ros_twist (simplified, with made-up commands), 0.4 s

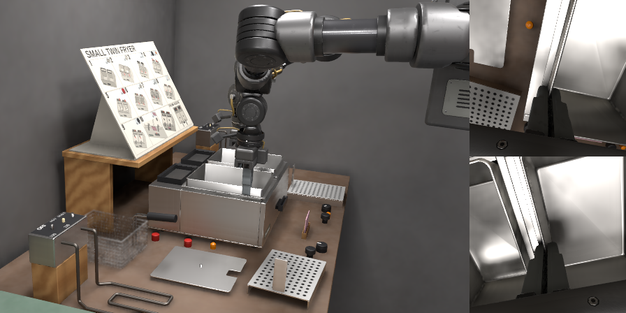R 617 -34 938, 0 -1 -100, 15 -99 1, 3. L 528 129 936, 0 -1 -100, 14 -99 1, 3. Base. Camera 106 1235 1378, 37 -88 -29, -91 -40 6

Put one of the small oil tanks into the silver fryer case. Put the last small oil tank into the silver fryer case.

right_twist: {linear: {x: 0.000, y: 0.000, z: -0.009}, angular: {x: 0.00, y: 0.00, z: 0.00}}
right_gripper: {position: 0.000}
left_twist: {linear: {x: -0.001, y: 0.001, z: -0.009}, angular: {x: 0.00, y: 0.00, z: 0.00}}
left_gripper: {position: 0.000}
cmd_vel: {linear: {x: 0.000, y: 0.000}, angular: {z: 0.000}}
